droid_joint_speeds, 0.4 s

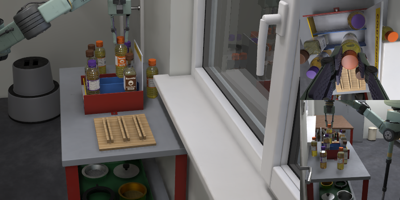R joints 74 117 -73 83 115 -108 -52, 678 -230 261, 0 0 -100, 93 -36 0, 28. Torso joints 613. Base. Camera 61 -1822 816, 38 82 -43, 91 -42 0

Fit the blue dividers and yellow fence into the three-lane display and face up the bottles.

[0.19, -0.10, 0.34, 0.57, 0.12, -0.05, 2.38, 0.85, 0.001, 0.000, 0.000, 0.000]
